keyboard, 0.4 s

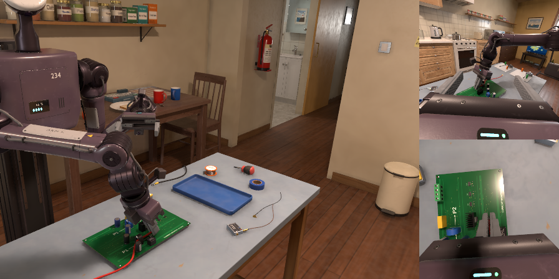R -130 559 799, 26 91 32, 78 0 -63, 4. L -213 351 1012, 12 7 -99, -99 -1 -12, 110. Base. Camera 590, 2 34 94, 100 -5 0

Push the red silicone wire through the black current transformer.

R> d16 f4 w20 k2 j2 x4
